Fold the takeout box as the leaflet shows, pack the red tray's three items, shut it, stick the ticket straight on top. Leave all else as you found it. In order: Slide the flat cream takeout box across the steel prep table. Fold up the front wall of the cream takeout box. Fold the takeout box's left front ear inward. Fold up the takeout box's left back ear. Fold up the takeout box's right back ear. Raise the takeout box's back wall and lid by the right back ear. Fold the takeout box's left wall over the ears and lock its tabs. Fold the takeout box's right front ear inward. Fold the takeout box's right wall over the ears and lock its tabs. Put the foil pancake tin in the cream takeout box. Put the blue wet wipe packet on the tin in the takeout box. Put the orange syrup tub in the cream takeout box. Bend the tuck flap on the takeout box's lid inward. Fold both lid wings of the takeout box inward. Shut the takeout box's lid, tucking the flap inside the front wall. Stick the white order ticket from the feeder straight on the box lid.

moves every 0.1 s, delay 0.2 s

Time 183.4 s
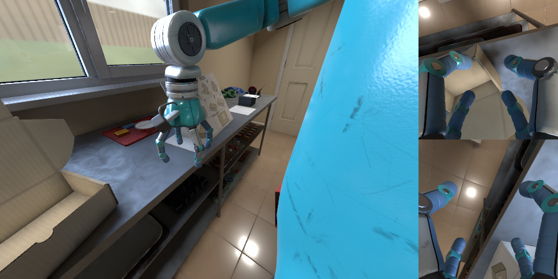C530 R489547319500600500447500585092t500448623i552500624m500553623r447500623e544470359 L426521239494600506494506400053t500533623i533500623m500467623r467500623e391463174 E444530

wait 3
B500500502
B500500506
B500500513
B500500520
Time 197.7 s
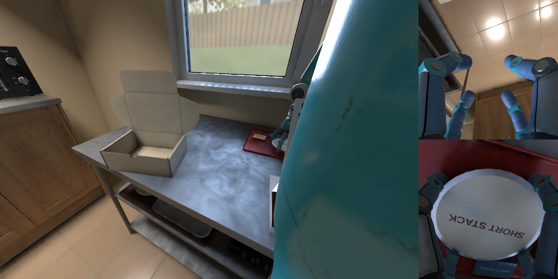C530 R582578373500600499442500582111t500436624i561500624m500561624r438500624e589458346 L426521238494600506496506400053t500533623i533500623m500467623r467500623e392463173 E444530

hold
R500485500t500507501
R499472499
R495468497
R487470495
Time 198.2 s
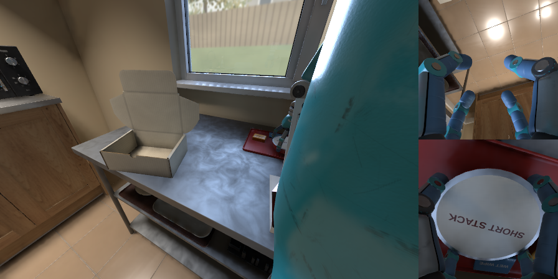C530 R582574373500600499442500582110t500437625i561500624m500561624r439500624e590456345 L426521238494600506496505400053t500533623i533500623m500467623r467500623e392463172 E444530

R471477491
R456484486
R446488482i488499502r513499502
R440490480i488499502r513499502
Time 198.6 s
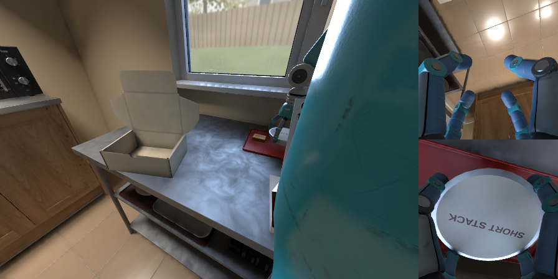C530 R573564369500600500442500582110t500437625i561500624m500561624r439500624e594448340 L426521238494600506496506400053t500533623i533500623m500467623r467500623e392463173 E444530

R438491480i488498502r513498502
R437491481i488498502r513498502
R437490481i488498502r512498502
R437490481i488498502r512498502e470516521
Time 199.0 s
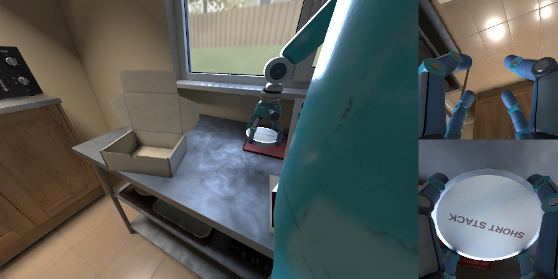C530 R547560361500600500442500581110t500437625i561500624m500561624r439500624e591450343 L426521238494600506496506400053t500533623i533500623m500467623r467500623e392463173 E444530

R437491482i488498502r513498502
R436490484i488498501r513498502
R437491486i488498501r513498502
R436491488i488497502r513497502
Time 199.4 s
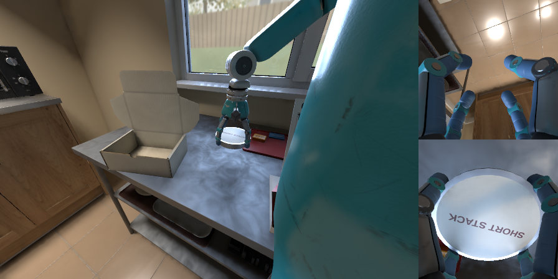C530 R518556353501600500442500581110t500437625i561500624m500561624r439500624e578457352 L426521238494600506496506400053t500533623i533500623m500467623r467500623e392463173 E444530

R435492493i488497502r513497502
R435494499500500501500t500506501i488497502r513497502e445514507
R436495506i487497502r513497502e444513503
R436496511i488497502r513497502e443513497
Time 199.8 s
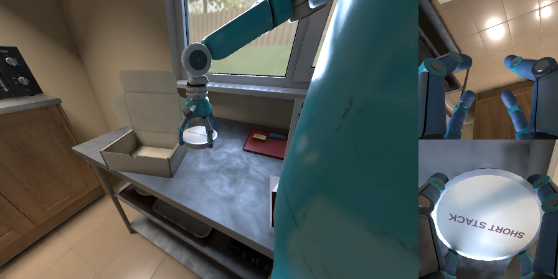C530 R490554350501600500442500581110t500437625i561500624m500561624r439500624e556465359 L426521238494600506496506400053t500533623i533500623m500467623r467500623e392464172 E444530

R437497513i488497502r513497502e446515493
R439497513t500507501i488497501r513497501e446512488
R450499511i487497501r513497501
R462502509i487497501r512497501
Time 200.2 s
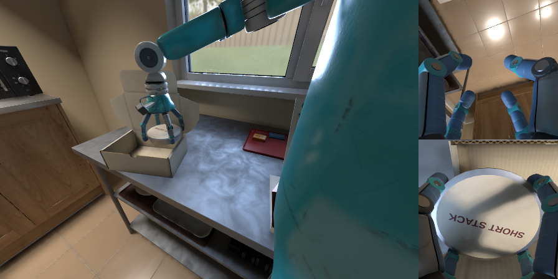C530 R461553355500600500442501581110t500437624i561500624m500561624r439500624e531471358 L426521238494600506496506400053t500533623i533500623m500467623r467500623e392463172 E444530

R478514506i488497502r512497502
R489524503i488496502r513496502
R497533502i488496502r513496502
R500536501i488496502r513496502
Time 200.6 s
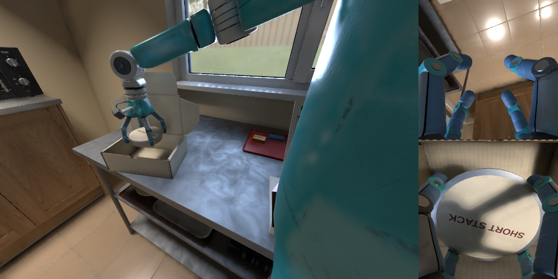C530 R446559358500600500442500581110t500437624i561500624m500561624r439500624e514478352 L426522238494600506496506400053t500533623i533500623m500467623r467500623e392464173 E444530

R502532500i487496502r513496502
R501525499i487496502r513496502
R501519500i487496502m500489502r513496502
R501516500t500505501i491497501m500492501r510497501
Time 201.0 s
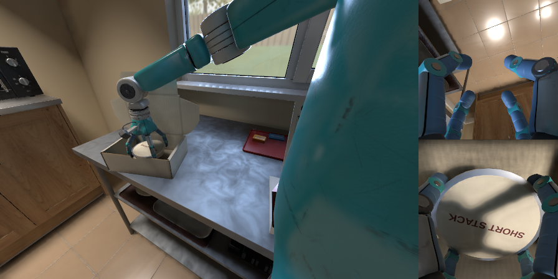C530 R446574358500600500442500581110t500437624i561500624m500561624r439500624e511488348 L426522238494600506496506400053t500533623i533500623m500467623r467500623e392464172 E444530

R501508500t500502501i497499501m500497501r503499501
Rt500499500i501500500m500501500r499500500
Rt500498500i502500500m500502500r498500500
R501498499t500497500i503500500m500503500r497500500
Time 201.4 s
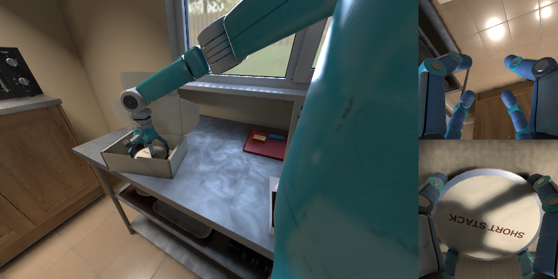C530 R446580358500600500442500581112t500436624i562500624m500562624r438500624e509493346 L426522238494600506496506400053t500533623i533500623m500467623r467500623e392464172 E444530

Rt500496500i504500501m500503501r496500501
Rt500494499i507500500m500506500r493500500
hold
Ri503500499m500504499r497500499
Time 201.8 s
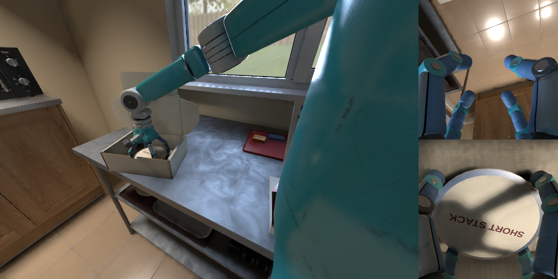C530 R446580358500600500442500581121t500432624i567500624m500566624r433500624e509493346 L426522238494600506496506400053t500533623i533500623m500467623r467500623e392464173 E444530

hold
hold
hold
R500486500t500502500
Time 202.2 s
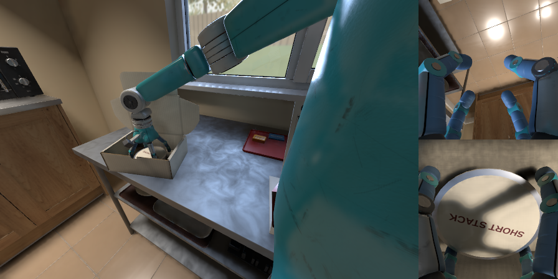C530 R446580358500600500442500581126t500428623i571500624m500571623r429500623e509493346 L426522238494600506496506400053t500533623i533500623m500467623r467500623e392464173 E444530

R500473500t500505501i494500502m500493502r506500502
R500463499t500503500i498500500m500497500r503500500
R502459499t500502501i497500501m500497501r504500501
R505461498500501500500t500505502i492500502m500492502r508500502
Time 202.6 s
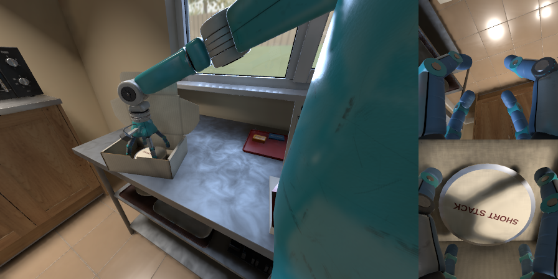C530 R446573358500600500442500581123t500431624i569500624m500568624r431500624e511490348 L426522238494600506496506400053t500533623i533500623m500467623r467500623e392464173 E444530

R510467496499502500500t500503499i498500499m500497499r503500499
R520478491499506500500e519480511
R532488487500510500500t500501498i501500498m500500498r500500498e529483513
R546494482500514499500t500503500i499500499m500498499r502500499
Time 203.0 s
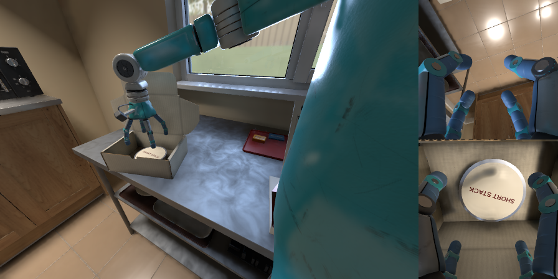C530 R449557357500600500444500583113t500436624i563500625m500562625r437500625e516480352 L426522238494600506496506400053t500533623i533500623m500467623r467500623e392464173 E444530

R555495478500516499500t500504500i497500499m500496499r504500499
R560494477500517500500t500505500i496500500m500496500r504500500
R562495477500518500500i496500500m500495500r505500500
R563496483499519500500t500503500i495500500e551483501
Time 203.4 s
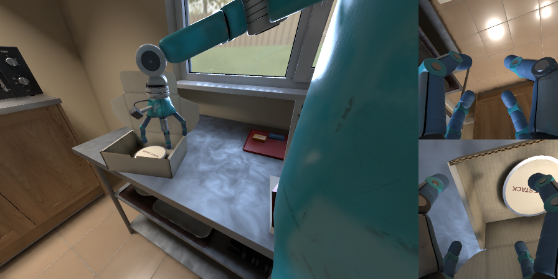C530 R470554349500600501463500593108t500439623i562500623m500560623r440500623e532473358 L426521238494600506496506400053t500533623i533500623m500467623r467500623e392464172 E444530

R564498491499519500500t500502500m500496500r504500500
R564499503500517500500t500502500i496500500m500497500r503500500
R564501513500513499500t500503500i495500500m500496500r504500500
R560502524499511500500t500503500
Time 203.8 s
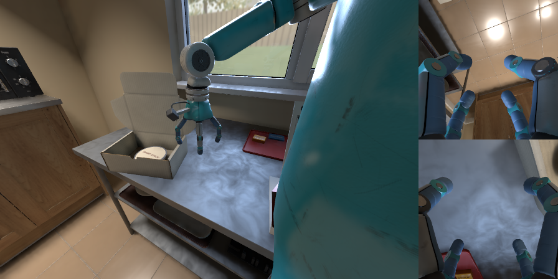C530 R497554343500600500491500600099t500443623i557500623m500555623r444500623e556466359 L426522238494600506496505400053t500533623i533500623m500467623r467500623e392464173 E444530

R556503533499509500500t500504500i495500500m500497500r503500500
R553504538500509499500i497500500
R550505541500508500500t500503500i497500500m500497500r503500500
R550505542500508500500t500503500i498500500
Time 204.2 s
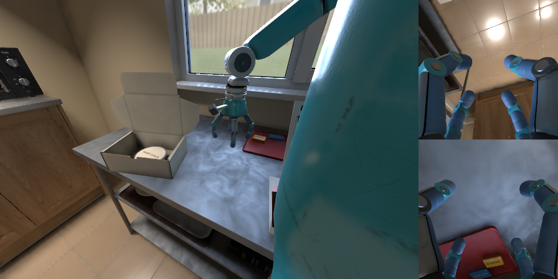C530 R523555355500600500507500600092t500447623i552500623m500552623r448500623e578458352 L426522238494600506496506400053t500533623i533500623m500467623r467500623e392464173 E444530

R550504542500508500500t500501500i496500500m500496500r504500500
R550504542500508500500t500505500i490500500m500490500r510500500
R550505541501508500500t500504500i497500500m500497500r503500500
R550505541501509500500i499500500r501500500
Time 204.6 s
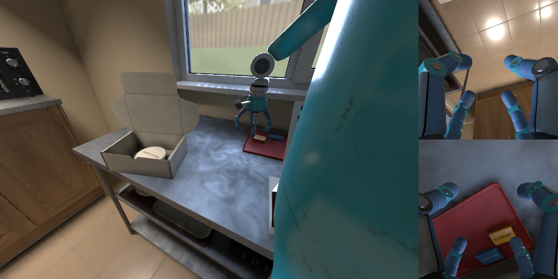C530 R545558374500600499520501598086t500449623i549500623m500549623r451500623e587453346 L426522238494600506496506400053t500533623i533500623m500467623r467500623e392464173 E444530

R549504541500508500500i497500500m500497500r503500500
R545504537500507500500t500505500i490500499m500490499r510500499
R538503532500506500500t500502500i497500500m500497500r503500500
R527502523500505500500i503500500m500503500r497500500
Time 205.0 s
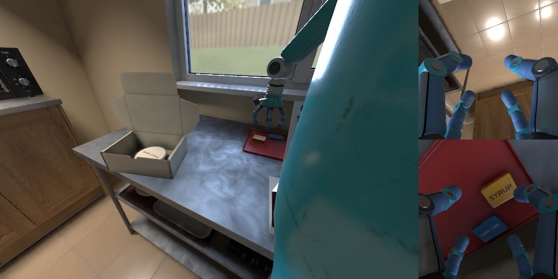C530 R567560392500600500533501595078t500453623i544500623m500544623r456500623e588454346 L426522238494600506496506400053t500533623i533500623m500467623r467500623e392464173 E444530

R518501514
R509500507501501499500
hold
hold
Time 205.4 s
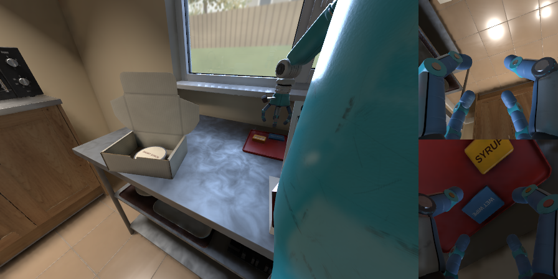C530 R578562401500600500538501592075t500455623i544500623m500544623r456500623e586459348 L426522238494600506496506400053t500533623i533500623m500467623r467500623e392464173 E444530

hold
R508510501t500499500i501500500m500501500r499500500
R515523502t500498500i502500500m500502500r498500500e492517507
R517530502t500498500e489523509
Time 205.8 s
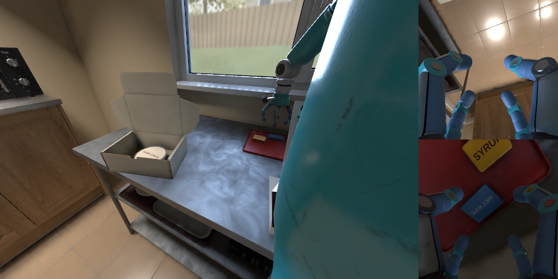C530 R578562402500600500538500592076t500455623i545500623m500545623r455500623e586459349 L426522238494600506496506400053t500533623i533500623m500467623r467500623e392464173 E444530

R513530502i502500500m500502500r498500500e492525506
R509527500e496527504 Le500500501
R505523500
R502514500
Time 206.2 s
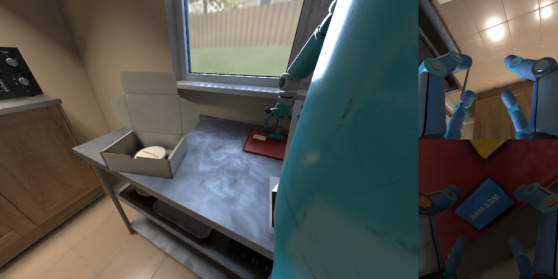C530 R584575402500600500538500592080t500453623i547500623m500547623r453500623e582468351 L426522238494600506496506400053t500533623i533500623m500467623r467500623e392464173 E444530

hold
hold
R500498499
hold
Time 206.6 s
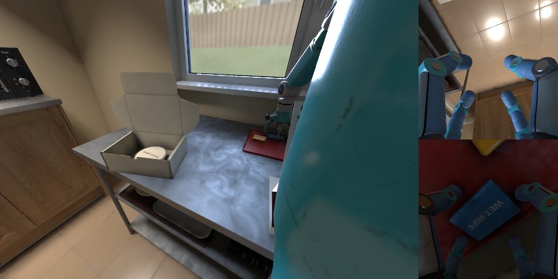C530 R585581402500600500538500592080t500453623i547500623m500547623r453500623e581475352 L426522238494600506496506400053t500533623i533500623m500467623r467500623e392464173 E444530

R500501500
R500503500
R500503499
R501503500e504507498
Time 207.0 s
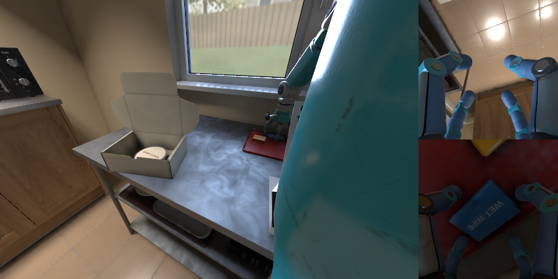C530 R585581402500600500538500592080t500453623i547500623m500547623r453500623e581475352 L426522238494600506496506400053t500533623i533500623m500467623r467500623e392464173 E444530

R501499500e501502500
Rr500500501e496498502
hold
R500499499
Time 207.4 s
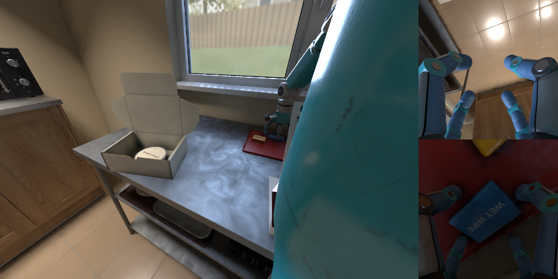C530 R585582403500600500538500592080t500453623i547500623m500547623r453500623e582477352 L426523238494600506496506400053t500533623i533500623m500467623r467500623e392465173 E444530

hold
Rr501500500
Rt500505500i494500500m500495500r506500500
Ri490500500r510500500
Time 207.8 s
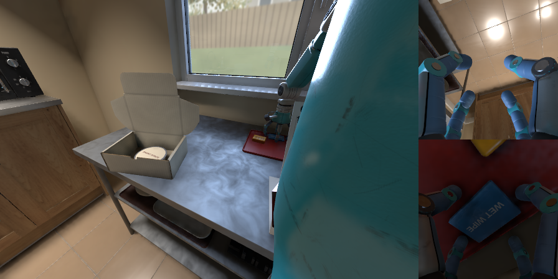C530 R585582403501600500538500592080t500453623i547500623m500547623r453500623e581476352 L426523238494600506496506400053t500533623i533500623m500467623r467500623e392465173 E444530

Rt500505500i495500500m500495500r506500500
Rt500505500i495500500m500495500r505500500
Rt500505500i496500500m500495500r505500500
R500499500500500501500t500501500i499500500m500498500r502500500
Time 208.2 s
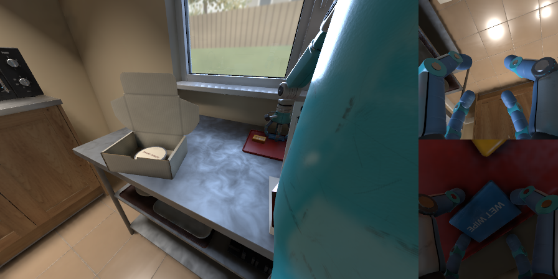C530 R585582402501600500538500592071t500458623i541500623m500542623r458500623e581476352 L426523238494600506496506400053t500533623i533500623m500467623r467500623e392465173 E444530

Rt500502499i495500499m500496499r506500499
Rt500506499i489500498m500491499r512500498
Rt500508498i486500497m500488498r515500497
Ri486500497
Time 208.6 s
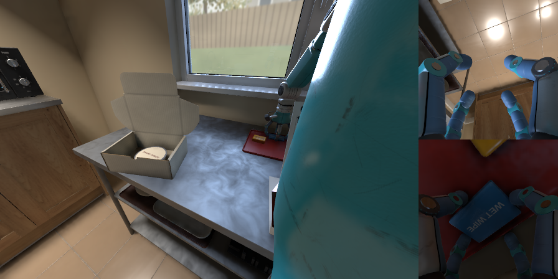C530 R585582402500600500538500592063t500462623i539500623m500538622r459500623e581476352 L426523238494600506496506400053t500533623i533500623m500467623r467500623e392465173 E444530

Rt500504499i488500498m500495499r512500498
Rt500501500i491500499m500502501r509500499
Rt500499500i494500499m500506501r506500499
Rt500498500i496499499m500508501r504499499
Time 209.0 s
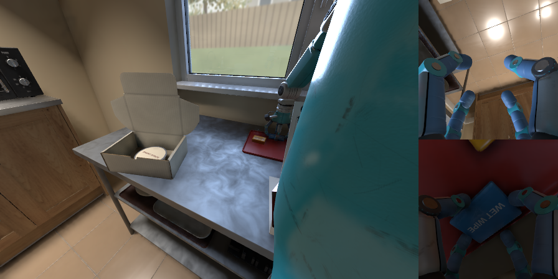C530 R585582403500600500538500592052t500465622i539500623m500530622r460500623e581476352 L426523238494600506496506400053t500533623i533500623m500467623r467500623e392465173 E444530

Rm500503500
Rt500502500i492500499m500497499r508500499
Rt500506499i487500498m500491498r513500498
Rt500506499i486500497m500491498r514500498
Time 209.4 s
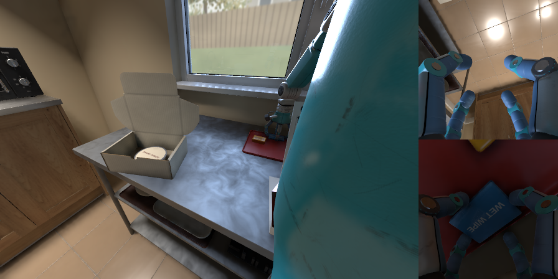C530 R585582402500600500538500592060t500463622i539500623m500536623r460500623e581476352 L426523238494600506496506400053t500533623i533500623m500467623r467500623e392465173 E444530

Rm500495499r513500498
Rt500502500i490500499m500501501r510500499
Rt500499500i493500499m500505501r507500499
Rt500498501i496500500m500507502r504500500
R500500499502500499500t500498501i497500500m500506501r503500500
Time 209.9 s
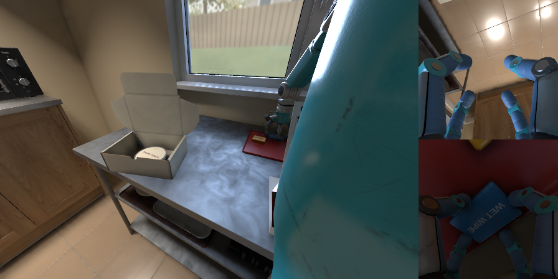C530 R585582402500600500538500592052t500465622i539500623m500530621r460500623e581476352 L426523238494600506496506400053t500533623i533500623m500467623r467500623e392465173 E444530

R500500499503501499500t500501500i494500499m500502500r505500499
R500500499505501498500t500504499i490500498m500496499r509500499e505495498
R500500499506500497500t500505499i487500497m500492498r512500498
R501499500507500497500t500506499i487500497m500492498r513500498
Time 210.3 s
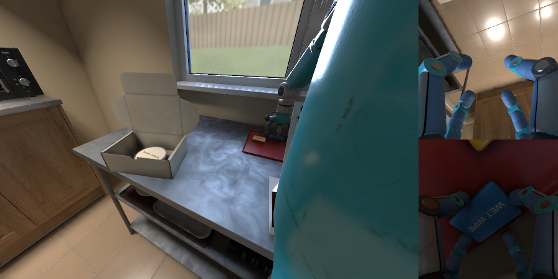C530 R585582402501600502539498592059t500463623i540500623m500536623r460500623e581475352 L426523238494600506496506400053t500533623i533500623m500467623r467500623e392465173 E444530

R501499500508500496500t500504499i488500498m500496499r512500498
R501499500509500496500t500502500i491500499m500502501r509500499
R500499499508500497500t500499500i494500499m500506501r506500499
Rt500498501i496500500m500507502r504500500
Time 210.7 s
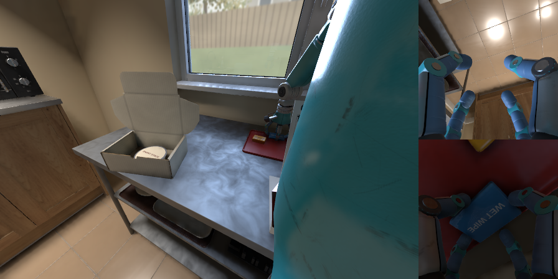C530 R585580402506599512539487591050t500465622i539500623m500528621r460500623e583470351 L426522238494600506496506400053t500533623i533500623m500467623r467500623e392464173 E444530

R500501500t500497501m500506501r503500500
R500501500t500499500i494500499m500501500r506500499
Rt500503500i489500498m500495499r511500498
R500497499t500505499i486500497m500492498r514500497
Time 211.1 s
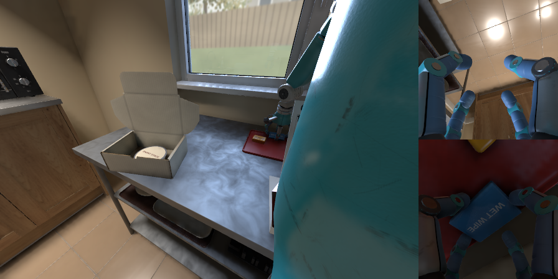C530 R585580402508598518538480590057t500464622i539500623m500535623r460500623e583468351 L426522238494600506496506400053t500533623i533500623m500467623r467500623e392464173 E444530

R499485498
R496474495t500502500i489500498m500498500r511500498
R490470489500499500500t500499500i493500499m500504501r507500499
R481473482t500498500i495500499m500507501r505500499
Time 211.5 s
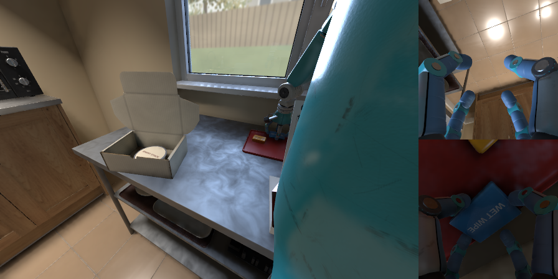C530 R585577401508598518538480590050t500465622i539500623m500529621r460500623e584465350 L426522238494600506496505400053t500533623i533500623m500467623r467500623e392464172 E444530

R468481474499498501500t500498500i497500499m500507501r503500499
R457488466498497501500r504500500
R450490462497497500500t500503500i490500499m500497500r510500499
R448490460497497501500t500506499i486500497m500492498r514500498
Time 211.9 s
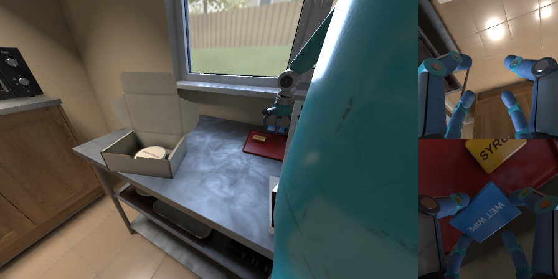C530 R576567394507598518537481591057t500463622i539500623m500534622r460500623e588455346 L426522238494600506496506400053t500533623i533500623m500467623r467500623e392464173 E444530

R447491459497497501500t500506499m500492498
R447491458497498501500t500503499i488500498m500496499r512500498
R447491458497498501500t500501500i492500499m500503501r508500499
R447491459497497501500t500498500i495500499m500506501r505500499
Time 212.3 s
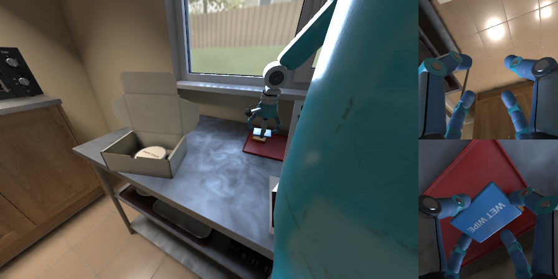C530 R553563376506599514532485594051t500465622i539500623m500529621r460500623e588453346 L426522238494600506496506400053t500533623i533500623m500467623r467500623e392464173 E444530

R447491459497497501500t500498501i496500500m500508502r504500500e474511516
R447491459497497501500r504500499
R445491461496497501500t500501500i493500499m500501500r507500499
R443492466496497501500t500506498i487500497m500493498r513500497
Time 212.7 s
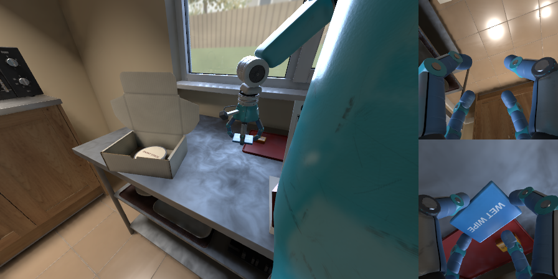C530 R529560358504599510528489595056t500463622i539500623m500533622r460500623e580457351 L426522238494600506496506400053t500533623i533500623m500467623r467500623e392464173 E444530

R439493474497497501500t500500501i497500500m500501500r503500500
R442494484497497501500t500498501m500503501r504500500e450513510
R466496493i497500500
Ri496500500r505500500
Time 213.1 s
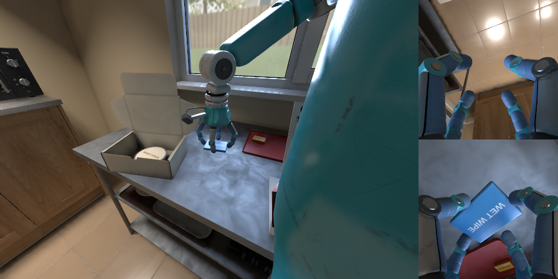C530 R504557343503600506524494597054t500465622i539500623m500532622r460500623e561466358 L426523238494600506496506400053t500533623i533500623m500467623r467500623e392465173 E444530

Ri495500500r506500500
R501499499i494500499
Rr506500500
R500499500i493500499r507500499
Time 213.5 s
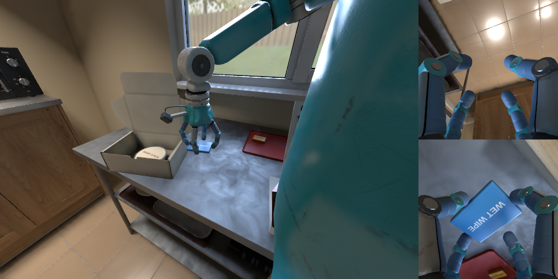C530 R495556342502600504522495597060t500463623i540500624m500536623r460500623e553466359 L426522238494600506496506400053t500533623i533500623m500467623r467500623e392464173 E444530

Ri493500499
Ri492500499r508500499
hold
Rr509500498
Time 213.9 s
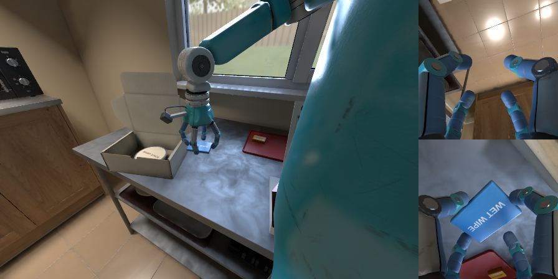C530 R495556342502600504522495597061t500463623i540500624m500537623r460500624e553466359 L426522238494600506496506400053t500533623i533500623m500467623r467500623e392464173 E444530

R496498501i491500498
R487498504r510500498
R475498508499499500500i490500498
R464499512r510500498
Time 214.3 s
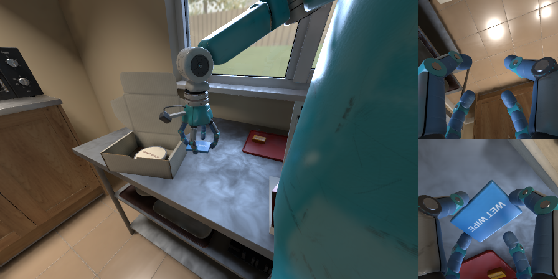C530 R493556342502600504522495597061t500463623i539500623m500537623r461500623e553467359 L426522238494600506496506400053t500533623i533500623m500467623r467500623e392464173 E444530

R457499515499498501500i489500498
R454498515499498501500r511500498
R453498516499499501500
R452498516499499501500i488500498r512500498e459507492
